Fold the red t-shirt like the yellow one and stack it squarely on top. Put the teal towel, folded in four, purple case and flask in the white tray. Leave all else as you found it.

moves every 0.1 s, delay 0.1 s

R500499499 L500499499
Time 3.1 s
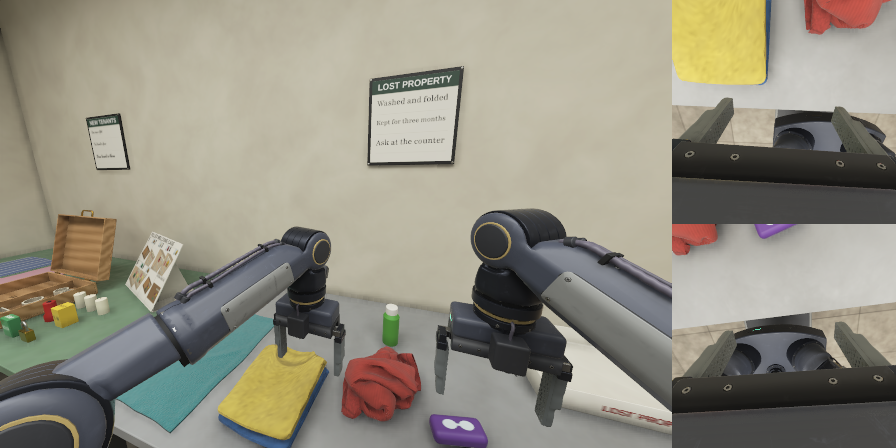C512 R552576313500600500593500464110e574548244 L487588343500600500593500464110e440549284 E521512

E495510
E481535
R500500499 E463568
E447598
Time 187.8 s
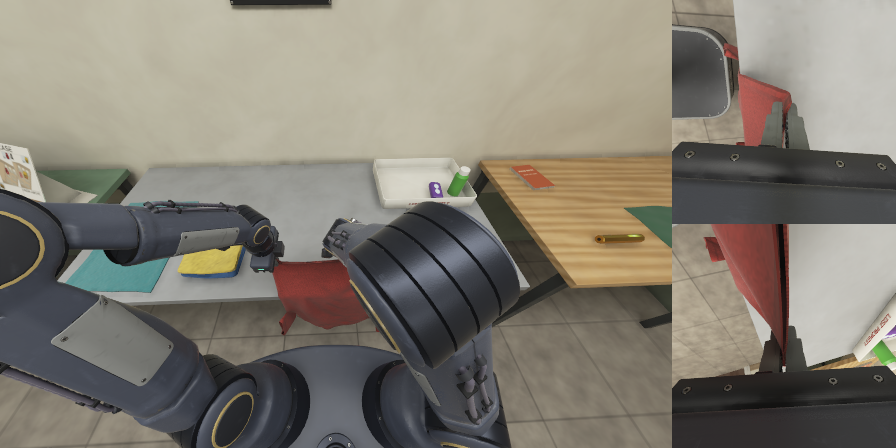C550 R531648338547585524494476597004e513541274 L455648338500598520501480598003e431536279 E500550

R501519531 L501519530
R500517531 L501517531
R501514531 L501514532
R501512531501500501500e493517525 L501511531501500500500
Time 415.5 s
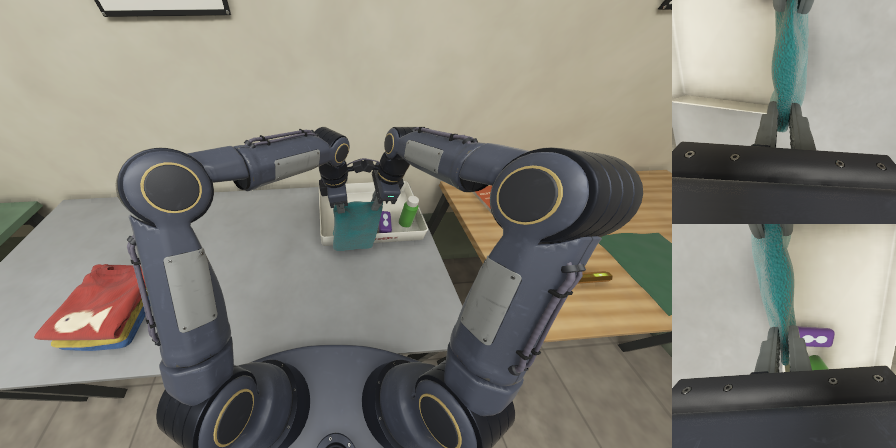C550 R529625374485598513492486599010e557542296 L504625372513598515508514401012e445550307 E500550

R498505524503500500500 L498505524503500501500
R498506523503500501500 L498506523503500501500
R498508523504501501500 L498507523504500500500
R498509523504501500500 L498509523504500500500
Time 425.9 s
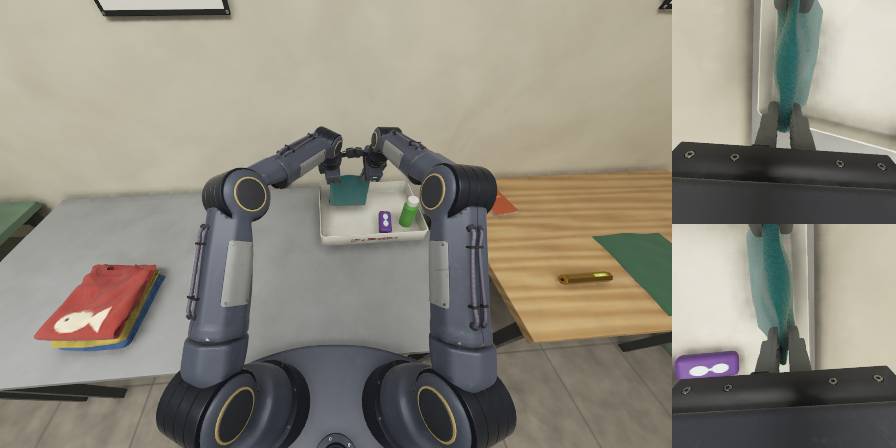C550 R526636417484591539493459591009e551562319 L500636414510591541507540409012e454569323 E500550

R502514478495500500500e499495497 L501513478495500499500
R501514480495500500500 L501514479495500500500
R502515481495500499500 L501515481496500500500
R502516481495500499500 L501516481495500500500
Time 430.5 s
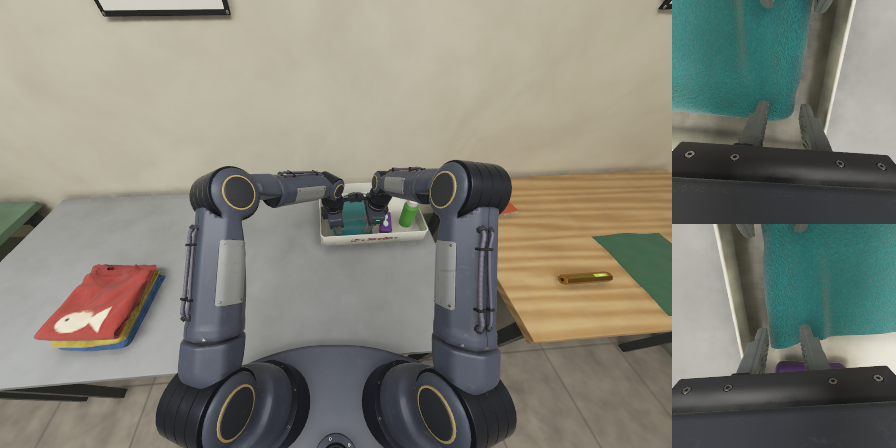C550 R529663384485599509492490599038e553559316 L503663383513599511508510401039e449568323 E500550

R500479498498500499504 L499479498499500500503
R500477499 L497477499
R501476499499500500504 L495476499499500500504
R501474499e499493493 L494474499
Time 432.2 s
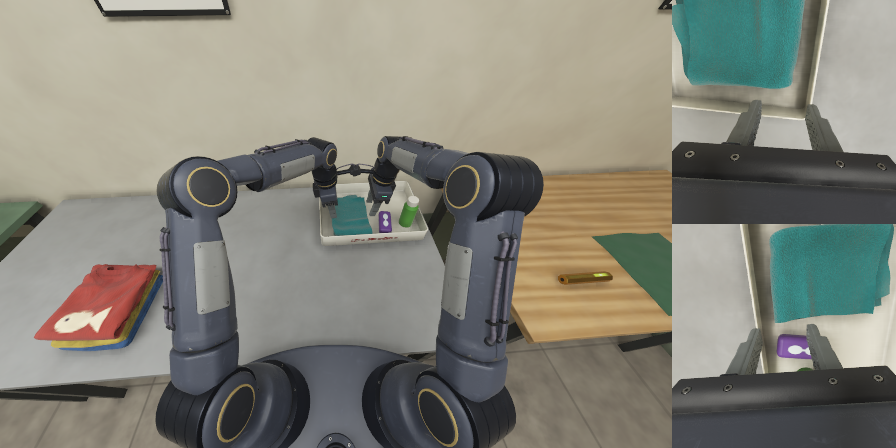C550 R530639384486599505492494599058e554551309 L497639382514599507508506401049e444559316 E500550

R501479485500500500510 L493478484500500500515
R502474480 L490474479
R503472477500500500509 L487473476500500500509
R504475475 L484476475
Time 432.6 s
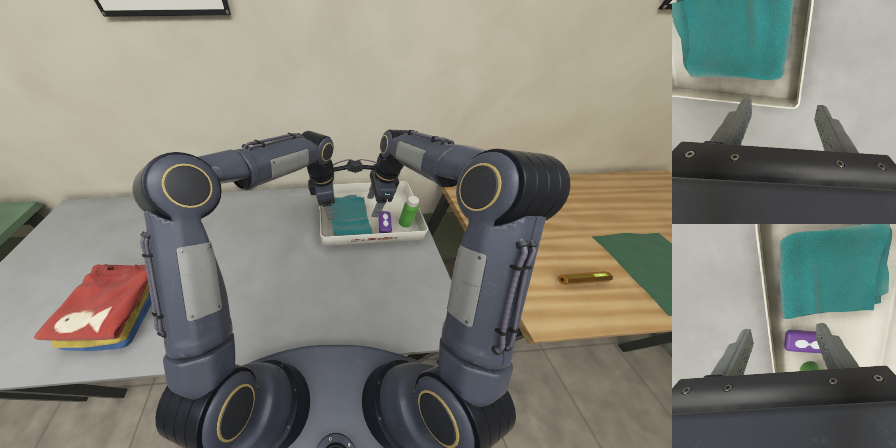C550 R531630377486599505492493599077e557545300 L494630375514599507508506401076e439552308 E500550

R504481475499500499505 L483481475499500501505
R506486475499500498500 L481485475499500502500
R507487474499500497505 L479487474499500503505
R508488473499501497500 L477488474498500503500
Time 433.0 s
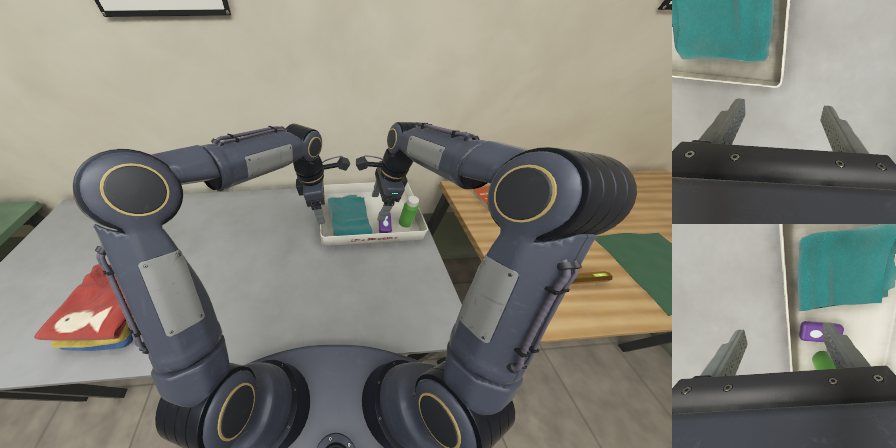C550 R533622367488599505492494600090e560540291 L486622365512599507508506401089e433545298 E500550

R508489472498501497505 L475489473498500503505
R509490472498500497500 L473490473498500503500
R510490472499500497506 L471491473498500503506
R511491471499500496500 L470492473498500503500
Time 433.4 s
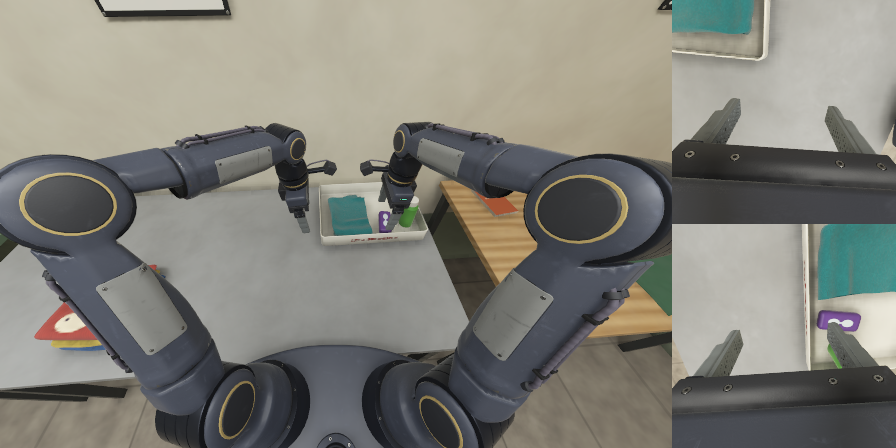C550 R536618356492600503493496600100e564536281 L476618354508600505508504400100e427540287 E500550

R512493471498501497505 L468493473498500504505
R513494471498501497500 L466494473498500504500
R513495472499500497503 L466495474498500503503
R512497474499500497500 L468496476498499502500
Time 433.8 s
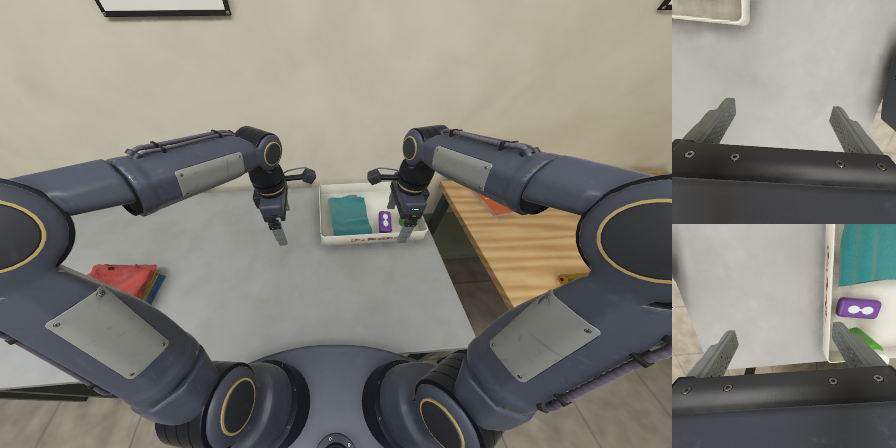C550 R542615344497600501494499600109e569534271 L462615343503600502508502400109e422537274 E500550

R510498478499500498500 L472497479499499502500
R508499484499500498500 L480499485499500502500
R505499490 L488499491
L494500496
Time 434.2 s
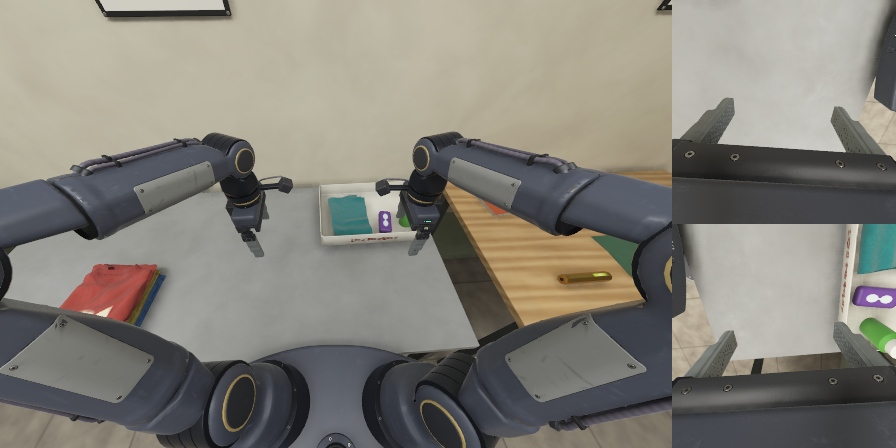C550 R545615336500600500493500600109e572534266 L452615336500600500508500400108e421536266 E500550

hold
hold
hold
hold
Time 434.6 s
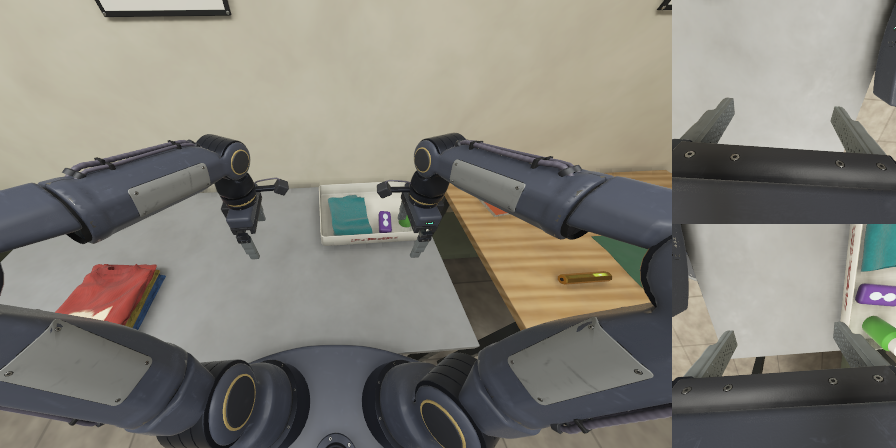C550 R546614336500600500493500600109e572534265 L451615335500600500508500400108e421536266 E500550

hold
hold
hold
hold
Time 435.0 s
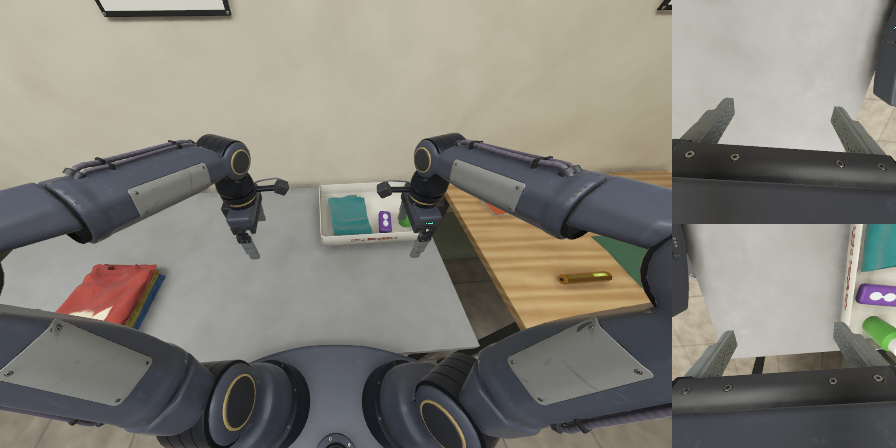C550 R546614336500600500493500600109e572534265 L451615335500600500508500400108e421536266 E500550

hold
hold
hold
hold
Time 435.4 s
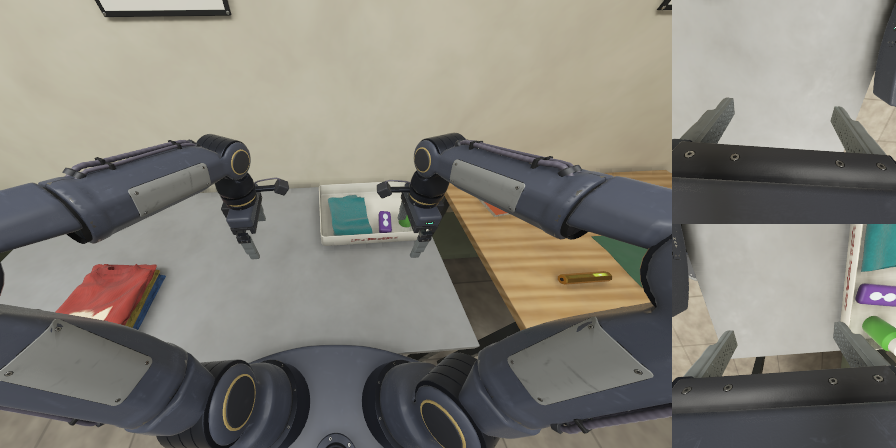C550 R546614336500600500493500600109e572534265 L451615336500600500508500400108e421536266 E500550

done
